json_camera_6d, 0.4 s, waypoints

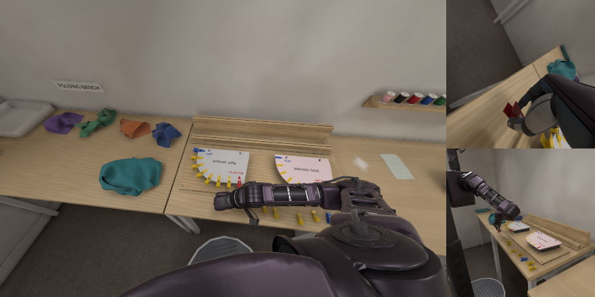R -4 234 609, -4 37 93, -99 12 -9, 6, tips 13 25 105, 13 51 105, 5 37 56, -8 34 51, -18 33 46. Base. Head -12 53. Camera 672, 0 -60 -80
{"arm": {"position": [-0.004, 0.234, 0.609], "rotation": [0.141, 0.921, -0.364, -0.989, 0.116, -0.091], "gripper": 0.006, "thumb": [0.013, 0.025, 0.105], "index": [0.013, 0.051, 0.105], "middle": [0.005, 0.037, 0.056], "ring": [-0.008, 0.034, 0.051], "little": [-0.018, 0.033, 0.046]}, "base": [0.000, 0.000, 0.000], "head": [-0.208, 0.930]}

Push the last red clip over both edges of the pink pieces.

{"arm": {"position": [-0.005, 0.234, 0.610], "rotation": [0.142, 0.921, -0.364, -0.989, 0.116, -0.090], "gripper": 0.000, "thumb": [0.013, 0.032, 0.103], "index": [0.014, 0.045, 0.103], "middle": [0.005, 0.037, 0.056], "ring": [-0.009, 0.035, 0.050], "little": [-0.018, 0.034, 0.045]}, "base": [-0.008, -0.043, -0.045], "head": [-0.206, 0.930]}
